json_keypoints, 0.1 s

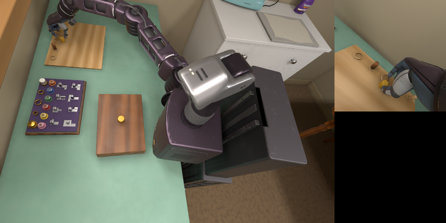R 615 -434 849, 0 0 -100, 98 19 0, 15, tips 13 20 104, 13 59 105, 5 37 62, -8 34 55, -18 33 50. Base. Camera 195 201 1490, -16 -47 -87, -97 -9 23
{"arm": {"points": [614.6, -434.5, 969.0, 597.4, -437.4, 849.0, 631.8, -430.9, 849.0], "thumb": [12.9, 20.1, 104.1], "index": [12.9, 58.7, 105.4], "middle": [5.1, 36.8, 62.2], "ring": [-8.1, 33.7, 55.5], "little": [-17.6, 33.1, 50.2]}, "base": [0.0, 0.0, 0.000]}

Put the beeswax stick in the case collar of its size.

{"arm": {"points": [614.8, -436.5, 955.7, 598.2, -440.0, 835.7, 632.0, -433.6, 835.8], "thumb": [13.0, 20.5, 104.0], "index": [12.9, 58.4, 105.4], "middle": [5.0, 36.2, 61.8], "little": [-17.9, 33.1, 49.7]}, "base": [-0.1, -0.1, 0.000]}
